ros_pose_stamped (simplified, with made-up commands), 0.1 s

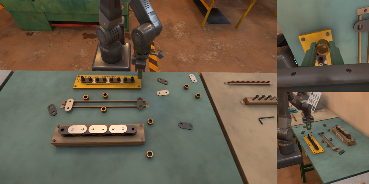R 329 185 99, 0 1 -100, 99 -12 0, 26. Base. Camera 837 140 626, -60 5 -80, 2 100 5
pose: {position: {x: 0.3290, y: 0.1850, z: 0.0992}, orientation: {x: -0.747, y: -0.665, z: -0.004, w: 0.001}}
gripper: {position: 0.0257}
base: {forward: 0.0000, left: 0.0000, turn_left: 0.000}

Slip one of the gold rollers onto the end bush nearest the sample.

pose: {position: {x: 0.3100, y: 0.1520, z: 0.0966}, orientation: {x: -0.711, y: -0.703, z: -0.002, w: -0.001}}
gripper: {position: 0.0000}
base: {forward: -0.0001, left: -0.0001, turn_left: 0.000}
